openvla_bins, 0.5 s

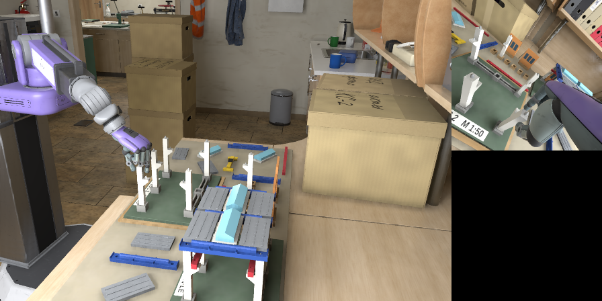R -254 52 1166, -2 92 40, 97 11 -19, 10, tips 15 25 122, 15 68 123, 7 33 77, -8 29 71, -18 30 63. Base. Camera 673, 2 -92 -38

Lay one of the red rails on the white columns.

147 74 115 129 180 153 21 128 129 128 128 126 128 127 131 136 128 130 133 128 130 134 128 128 128
